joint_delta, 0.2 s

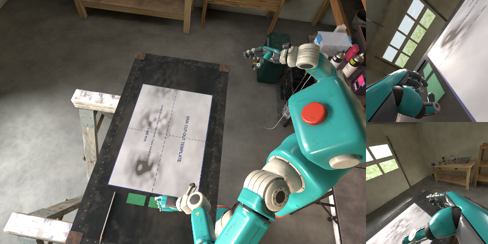R joints 60 58 -26 128 -113 70 -72, 348 -102 1482, 29 86 -42, 92 -37 -11, 63, tips 10 -8 81, 14 69 82, 3 70 83, -8 70 80, -19 69 68. L joints -48 59 1 124 -21 -65 104, 208 340 1148, 22 22 -95, -67 -67 -31, 6, tips 11 -20 70, 12 -42 69, 4 -28 47, -7 -26 42, -14 -26 38. Torso joints 699. Camera 20 430 2035, 41 -33 -85, -58 -81 4

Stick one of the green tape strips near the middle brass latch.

L519494486478496513500521t499514502i498486504m500500502r500500502l500500501
